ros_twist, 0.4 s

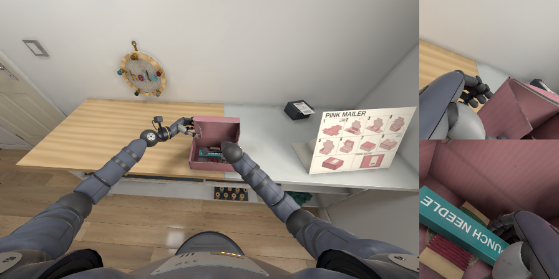R 524 -73 17, 2 0 -100, 100 -6 2, 85, tips 15 -3 124, 21 96 126, 4 97 125, -12 97 122, -27 96 107. L 603 58 149, 0 -95 -31, -100 0 -1, 59, tips 14 -6 124, 21 -80 125, 4 -80 125, -13 -81 122, -26 -83 111. Base. Head 0 50. Camera 125 0 632, 64 0 -76, 0 -100 0

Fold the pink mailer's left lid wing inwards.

right_twist: {linear: {x: 0.000, y: 0.000, z: 0.000}, angular: {x: 0.00, y: 0.00, z: 0.00}}
right_gripper: {position: 0.070}
right_thumb: {thumb_x: 0.001, thumb_y: 0.002, thumb_z: -0.001}
right_index: {index_x: 0.000, index_y: 0.000, index_z: 0.000}
right_middle: {middle_x: 0.000, middle_y: -0.003, middle_z: 0.002}
right_ring: {ring_x: 0.000, ring_y: 0.000, ring_z: 0.000}
right_little: {little_x: 0.000, little_y: 0.000, little_z: 0.000}
left_twist: {linear: {x: 0.000, y: -0.011, z: 0.009}, angular: {x: 0.02, y: 0.00, z: 0.02}}
left_gripper: {position: 0.051}
left_thumb: {thumb_x: 0.000, thumb_y: 0.000, thumb_z: 0.000}
left_index: {index_x: 0.000, index_y: 0.010, index_z: 0.000}
left_middle: {middle_x: 0.000, middle_y: 0.015, middle_z: 0.000}
left_ring: {ring_x: 0.000, ring_y: 0.014, ring_z: 0.000}
left_little: {little_x: 0.000, little_y: -0.011, little_z: -0.002}
cmd_vel: {linear: {x: 0.000, y: 0.000}, angular: {z: 0.000}}
head: {pan: 0.00, tilt: 0.00}
